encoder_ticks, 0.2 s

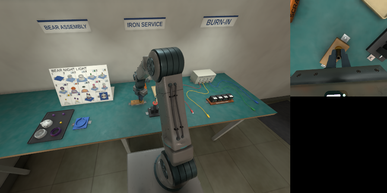R joints -8 30 4 104 -2 45 -118, 551 94 49, 0 0 -100, -75 -66 0, 12. Torso joints 429. Camera 3 138 642, 69 -10 -72, -15 -99 0
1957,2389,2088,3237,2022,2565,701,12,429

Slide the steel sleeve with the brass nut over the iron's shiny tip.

1958,2389,2088,3236,2022,2565,701,0,429
